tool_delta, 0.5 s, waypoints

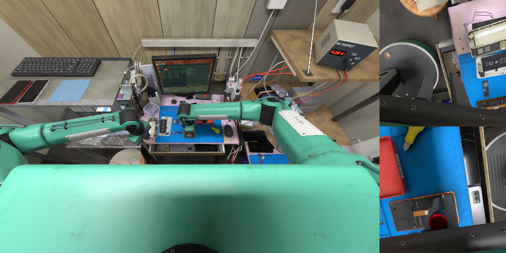R 26 701 370, 24 97 3, -1 3 -100, 6. L -237 631 273, 0 100 0, 41 0 91, 26. Base. Head 0 60. Camera 765, 0 87 50, 100 0 0

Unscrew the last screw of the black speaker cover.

R500501504500500497494 L500500500 B500500500
